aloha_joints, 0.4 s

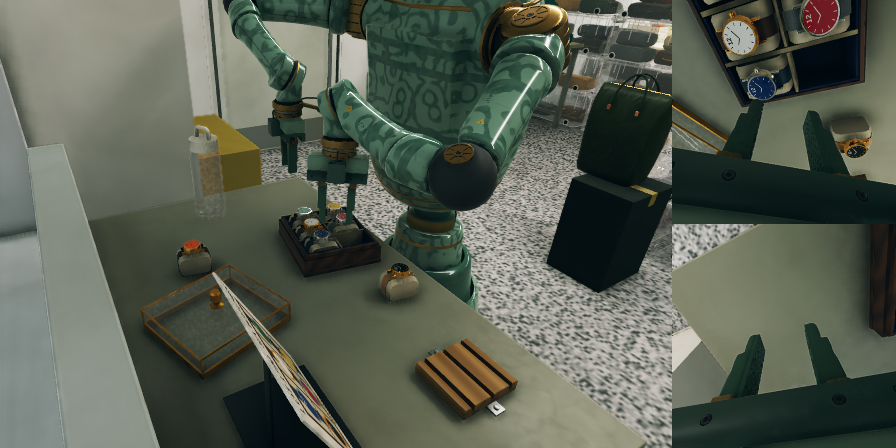R joints 106 44 -125 136 -130 78 82, 318 -181 113, -1 0 -100, 17 99 0, 41. L joints 68 28 -83 124 108 -133 13, 358 98 113, 10 12 -99, -79 61 0, 40. Torso joints 312. Base. Camera 782 761 539, -47 -73 -49, -85 52 3
[1.193, 0.484, -1.449, 2.159, 1.878, -2.323, 0.226, 0.37, 1.848, 0.768, -2.180, 2.379, -2.268, 1.359, 1.433, 0.37, 0.312, 0.000, 0.000, 0.000]

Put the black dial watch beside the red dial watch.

[1.288, 0.524, -1.552, 2.165, 1.955, -2.300, 0.664, 0.37, 1.848, 0.768, -2.180, 2.379, -2.269, 1.359, 1.433, 0.37, 0.312, 0.000, 0.000, 0.000]
